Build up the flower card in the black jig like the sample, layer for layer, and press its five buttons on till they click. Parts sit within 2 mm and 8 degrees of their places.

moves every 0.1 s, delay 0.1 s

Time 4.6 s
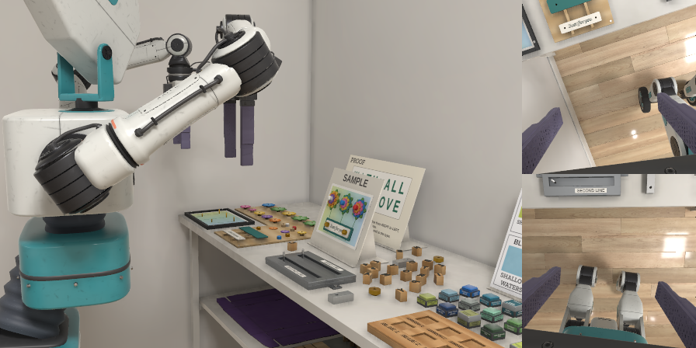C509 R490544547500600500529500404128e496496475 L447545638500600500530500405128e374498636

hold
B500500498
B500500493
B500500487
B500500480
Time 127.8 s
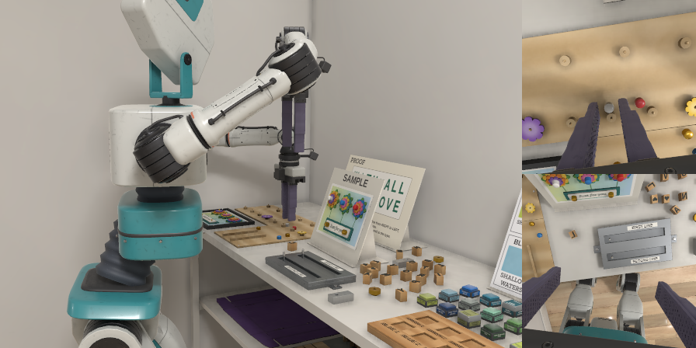C509 R522544607500600500517500401128e519496534 L523612701500600500544500410027e451547720

L501507500
L501512501
L500511500
L500507500
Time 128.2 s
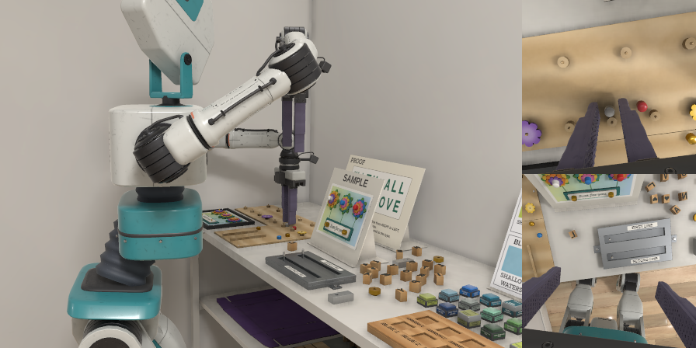C509 R522544607500600500517500401128e519496534 L524615701500600500545500410027e451547720

hold
hold
L500500500500500500473
hold
hold
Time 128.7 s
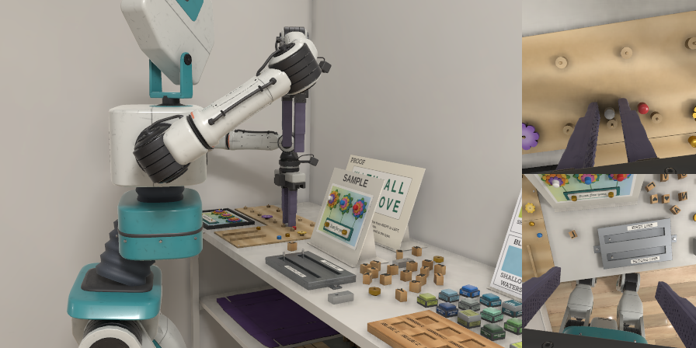C509 R522544607500600500517500401128e519496534 L524616701500600500545500410027e451548720

hold
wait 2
L500499500
L500493500
L499487501
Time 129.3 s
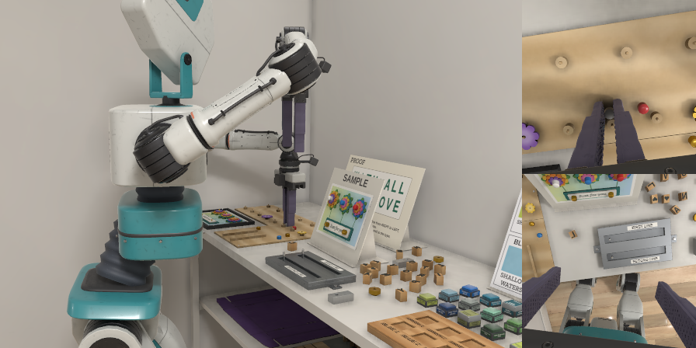C509 R522544607500600500517500401128e519496534 L524616701500600500545500410013e451548720

L493485505500497500500
L486487511500492500500
L478490518499487500500
L471493523499484500500
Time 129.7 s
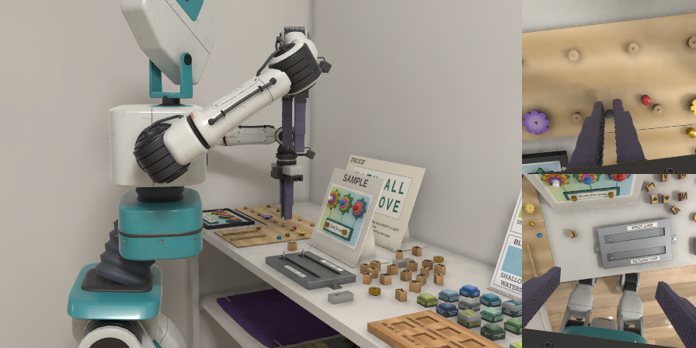C509 R522544607500600500517500401128e519496534 L521610703500600500550500413013e447546721

L469496525500482501500
L469499524500482501500
L469500525500482501500
L469500525500482500500
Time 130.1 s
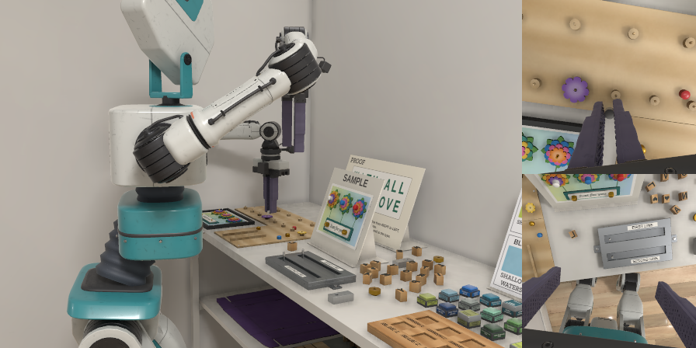C509 R522544607500600500517500401128e519496534 L507608714500600500571500429013e432541722

L468500525500482500500
L469500525500482500500
L469500525500482500500
L469501525500482501500
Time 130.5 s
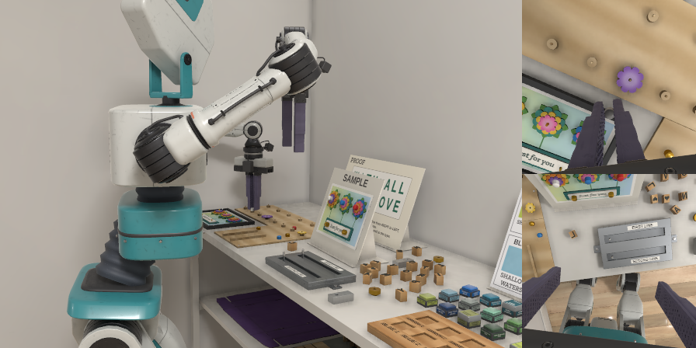C509 R522544607500600500517500401128e519496534 L493608724501600500588499452013e418535721

L469500525500482501500
L469500525500482500500
L469500525500482500500
L470500525500483500500
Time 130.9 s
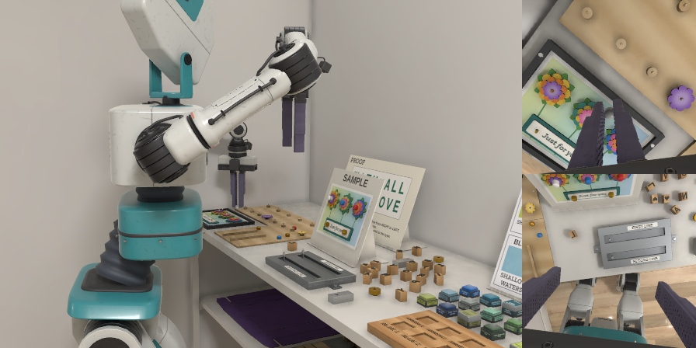C509 R522544607500600500517500401128e519496534 L479608735500600500598500479013e407529717

L472501522500484500500e485495493
L476502519501486501500e487498494
L483503514501490501500
L489505509500494500500
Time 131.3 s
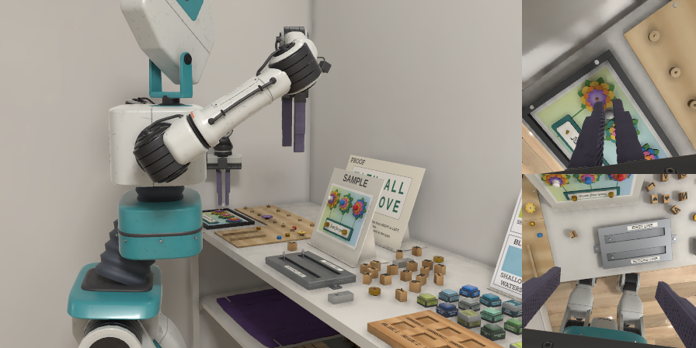C509 R522544607500600500517500401128e519496534 L466609745500600500600500503013e399527714

L494506504500497500500
L498506501
L500504500
hold
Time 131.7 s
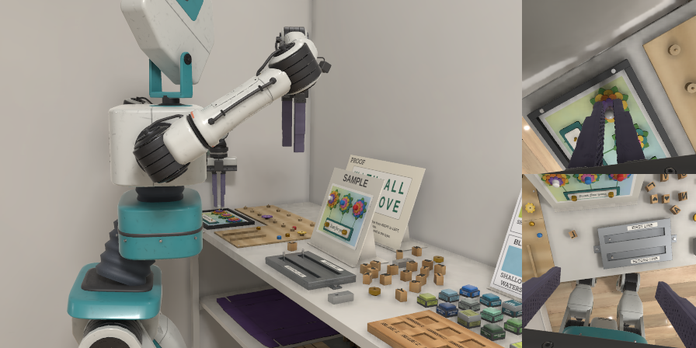C509 R522544607500600500517500401128e519496534 L463611747500600500600500509013e399526713

hold
L500501501
L500502502
L500504501
L500505500
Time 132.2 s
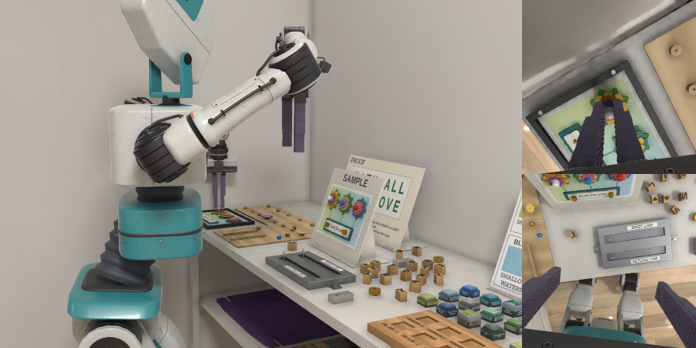C509 R522544607500600500517500401128e519496534 L463612748500600500600500509013e399526713

L500506500
L500506500
L500503500
L500501500
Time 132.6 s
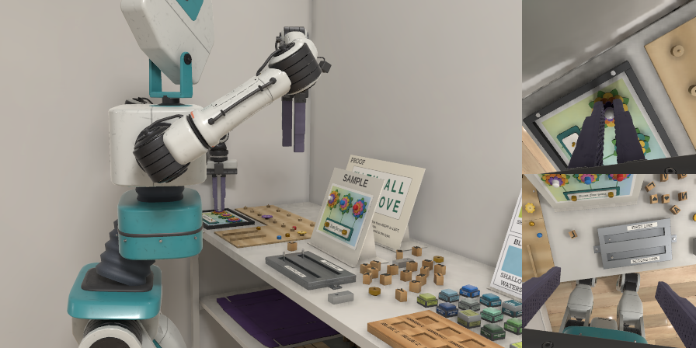C509 R522544607500600500517500401128e519496534 L463614748500600500600500509013e399526714

hold
hold
L500501500500500500510
L500501500500500500508
hold
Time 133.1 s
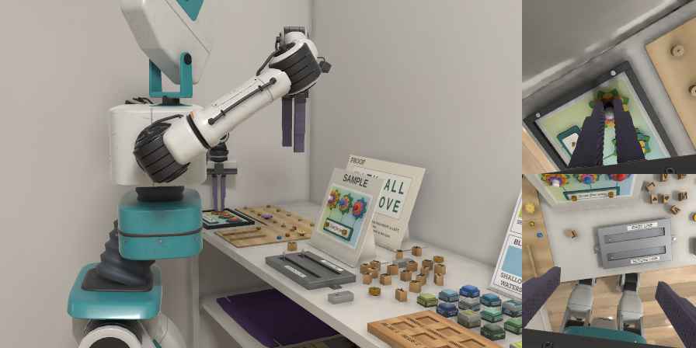C509 R522544607500600500517500401128e519496534 L463614748500600500600500509013e399526714

hold
L500499500
L500494500
L501489498
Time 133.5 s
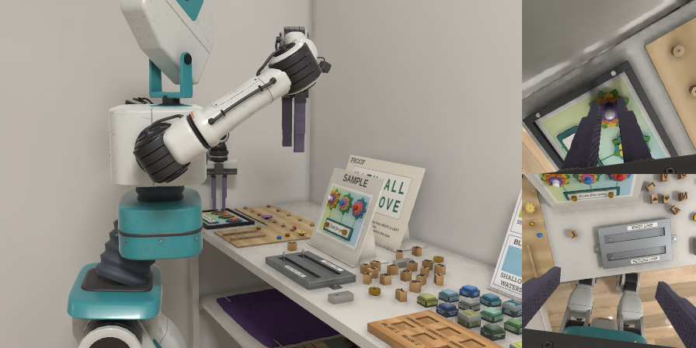C509 R522544607500600500517500401128e519496534 L463613748500600500600500509021e399526714

L506489490
L512491480500499500505
L519495468
L524499458499499500500
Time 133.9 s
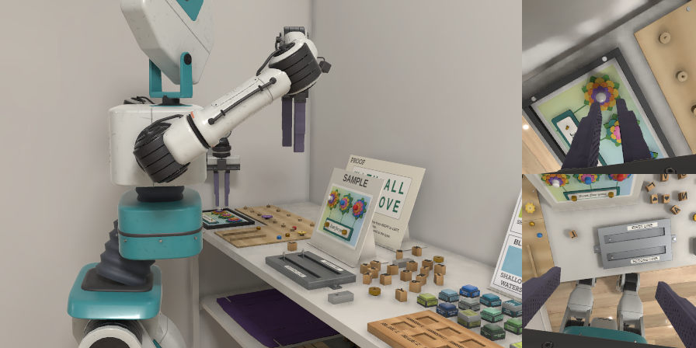C509 R522544607500600500517500401128e519496534 L467609742500600500599500510021e399526713

L526500454499498500500
L526500454500498500500
L526500454
L527500454499499499500
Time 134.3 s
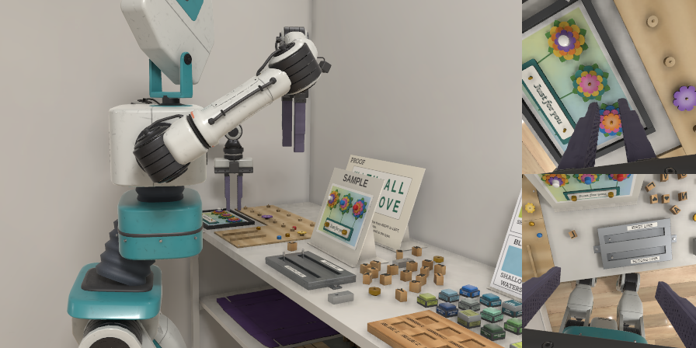C509 R522544607500600500517500401128e519496534 L479609722500600501599500512026e404527716

L526500454499498500500
L526500454499498500500
L526501454
L526501454500498500500
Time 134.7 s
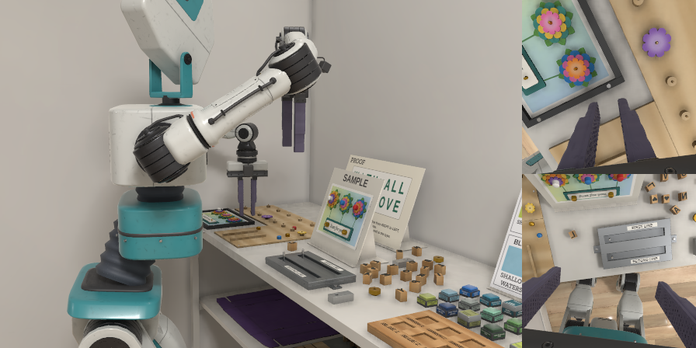C509 R522544607500600500517500401128e519496534 L491609701500600500599500515026e417534720

L526500454500498500500
L527500454e550520499
L527500454499499500500e551517495
L526499455499498499500e551515490
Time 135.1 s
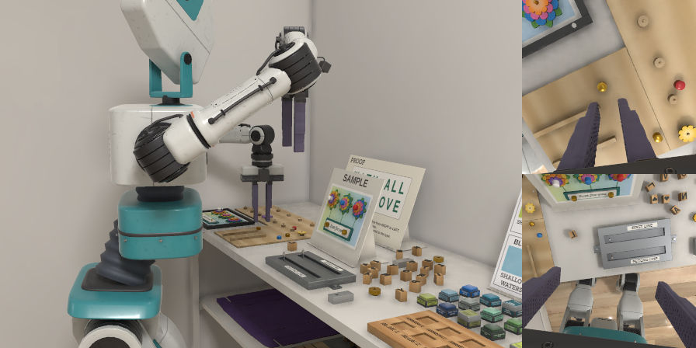C509 R522544607500600500517500401128e519496534 L503609681500600500599500517026e438544722

L523501459500498499500
L520502465500499500500
L515503474
L509503484
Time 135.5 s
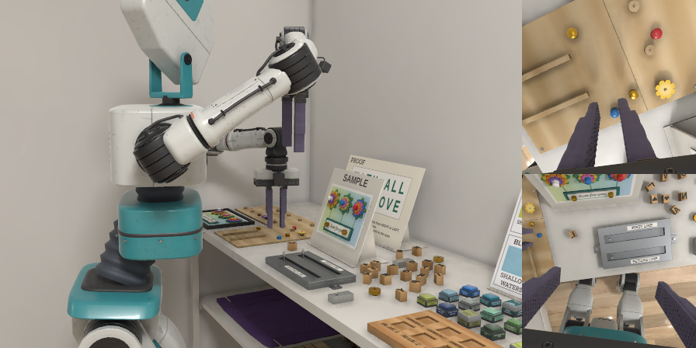C509 R522544607500600500517500401128e519496534 L513609664500600500598500519026e459550717

L504504492
L501506498
hold
hold
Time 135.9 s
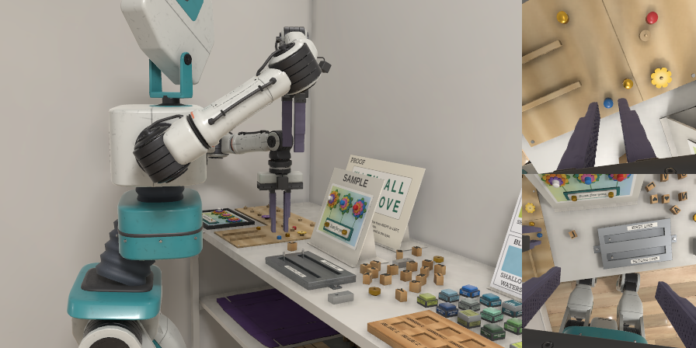C509 R522544607500600500517500401128e519496534 L515611661500600500598500519026e464552715

L500500500
L500500500500499500500
hold
hold
L500507500
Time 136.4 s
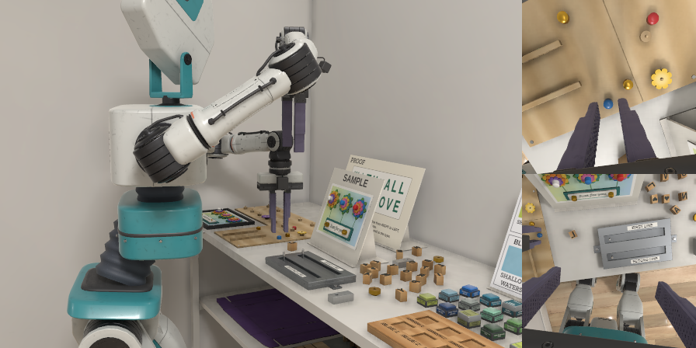C509 R522544607500600500517500401128e519496534 L515611661500600500598500520026e464552715

L499512500
L499511500
L500507500
hold
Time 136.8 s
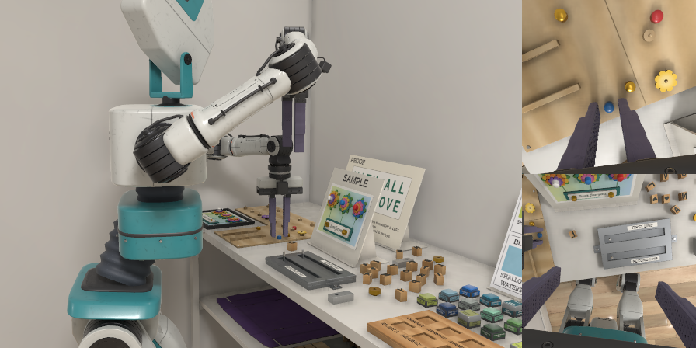C509 R522544607500600500517500401128e519496534 L515615661500600500598500520026e463554715

hold
L500500500500500500474
hold
hold
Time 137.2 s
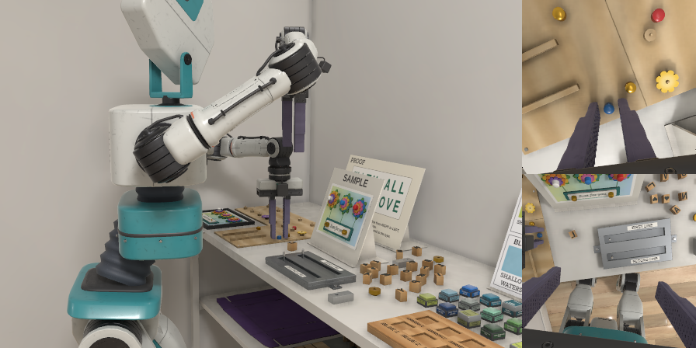C509 R522544607500600500517500401128e519496534 L515616661500600500598500520026e463554715

hold
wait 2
L500499500
L500493500
L499487502
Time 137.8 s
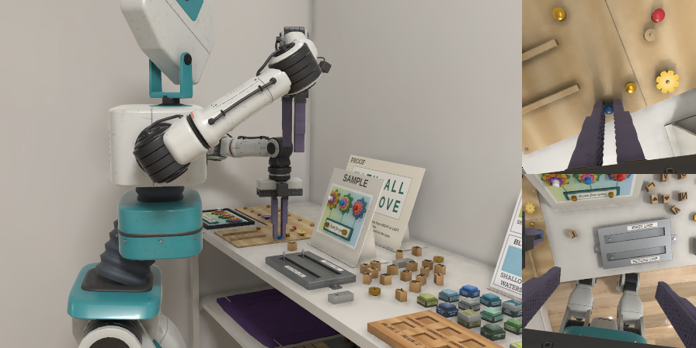C509 R522544607500600500517500401128e519496534 L515616661500600500598500520013e463554715

L495485509500501500500
L489487519500503500500
L482490530500503500500
L477493539500504500500
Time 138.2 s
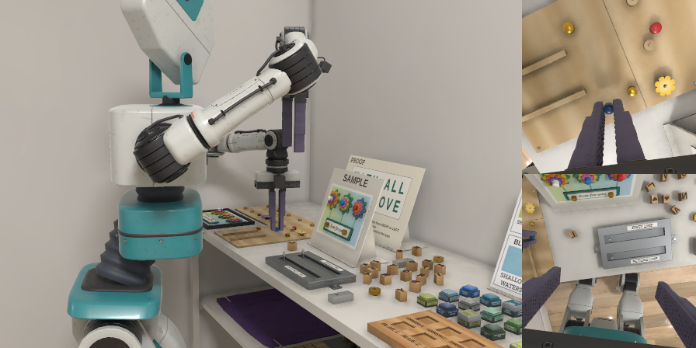C509 R522544607500600500517500401128e519496534 L512610665500600500598500518013e459551717

L475496542500505500500
L474499542500504501500
L474500542500504501500
L475500542500504500500
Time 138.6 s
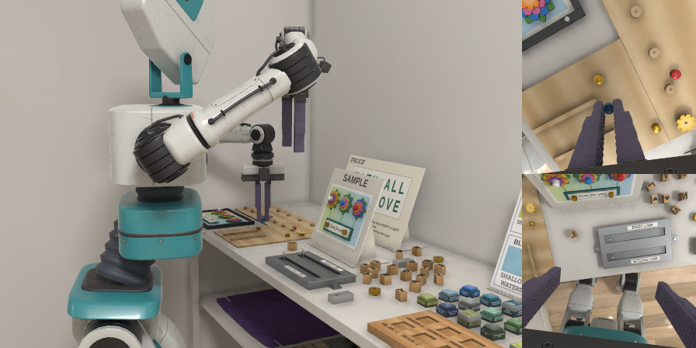C509 R522544607500600500517500401128e519496534 L501608683500600500599500511013e437543722

L475500542501504500500
L475500542501505501500
L475500542500505500500
L475501542500504500500e466485490
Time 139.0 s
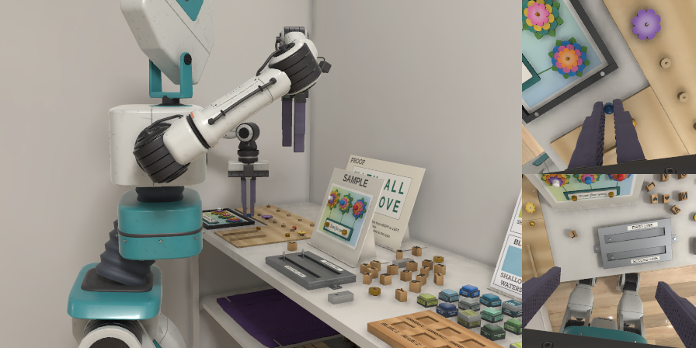C509 R522544607500600500517500401128e519496534 L489608702500600500600500504013e417534721

L474501542501504500500e472490490
L475500541501504500500
L478501538501504500500
L481502532500504501500
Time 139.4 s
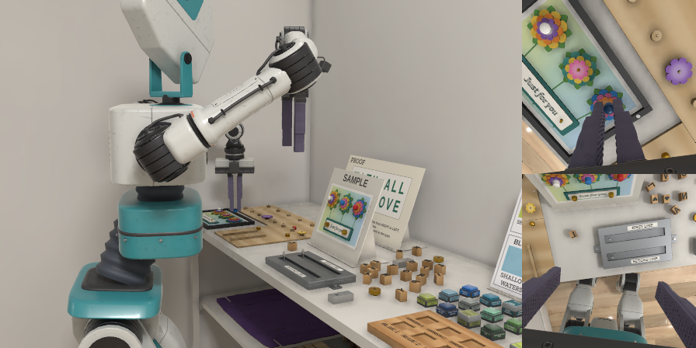C509 R522544607500600500517500401128e519495534 L478608720501600500600499498013e403528716

L486503524
L491505516501501500500
L496506507501501500500
L499505502
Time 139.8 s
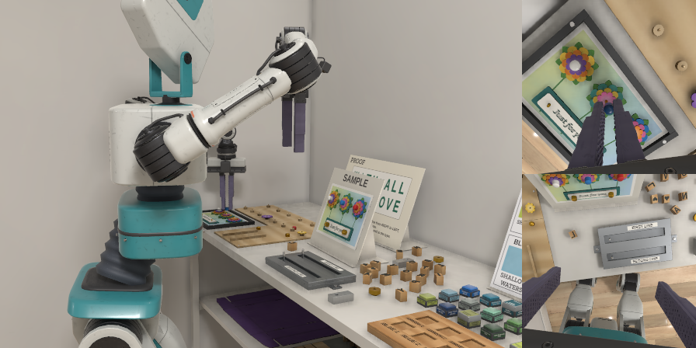C509 R522544607500600500517500401128e519496534 L471610731500600500600500494013e400526714

L500504500
hold
hold
hold
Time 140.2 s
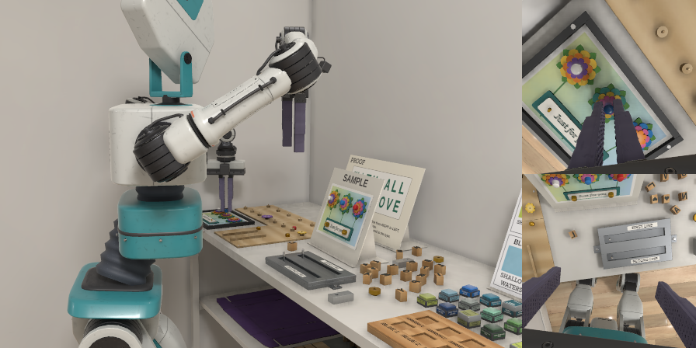C509 R522544607500600500517500401128e519496534 L471612731500600500600500493013e400526714

hold
L500502500
L500504500
L500506500
L500506500
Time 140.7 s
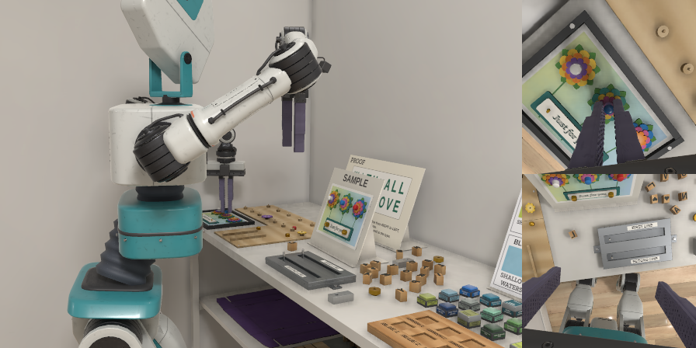C509 R522544607500600500517500401128e519496534 L471613731500600500600500493013e400526714

L500506500
L500504500
L500501500
hold
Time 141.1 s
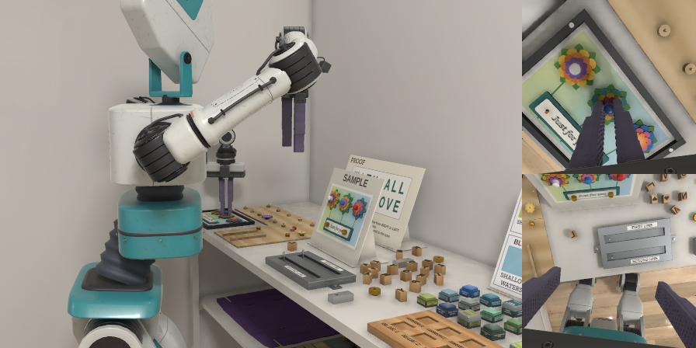C509 R522544607500600500517500401128e519496534 L471614731500600500600500493013e400526714

hold
L500501500500500500510
L500501500500500500509
hold
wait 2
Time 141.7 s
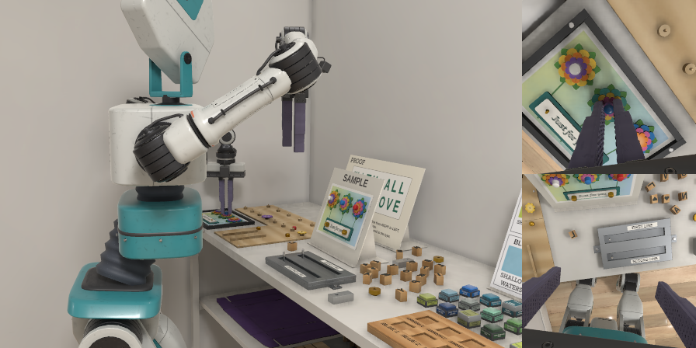C509 R522544607500600500517500401128e519496534 L471614731500600500600500493016e400526714

hold
L500498500
L500494500
L501489499
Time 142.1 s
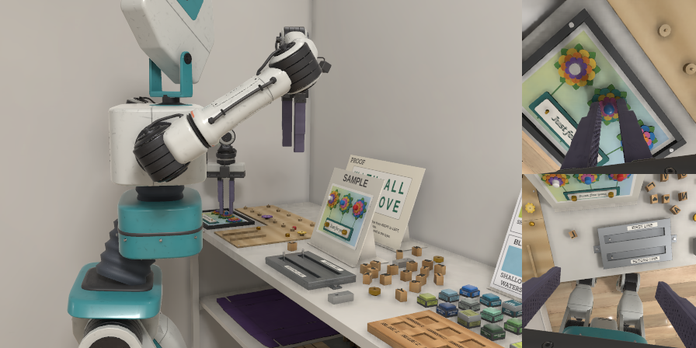C509 R522544607500600500517500401128e519496534 L471614731500600500600500493022e400526714

L508489494500501500500
L517492487500503500505
L528496480500504500500
L535498474500504500500
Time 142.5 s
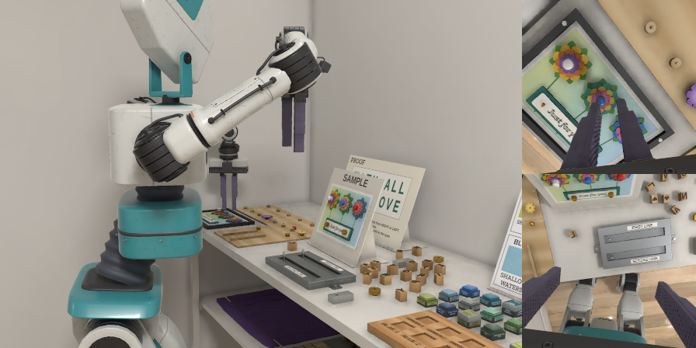C509 R522544607500600500517500401128e519496534 L474609728500600500600500491022e402527715

L538500471500505500500
L538500471500505500500
L538500471499505500500
L538500472500505500500
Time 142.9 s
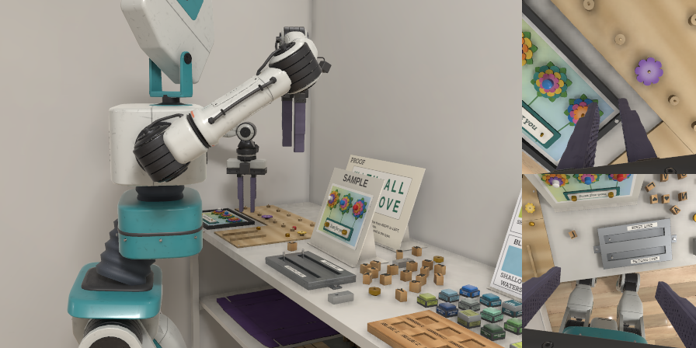C509 R522544607500600500517500401128e519496534 L491609716500600500599500484027e416533720

L538500471500505500500
L538500471500505500500
L539500472500505499500
L538500472500505499500
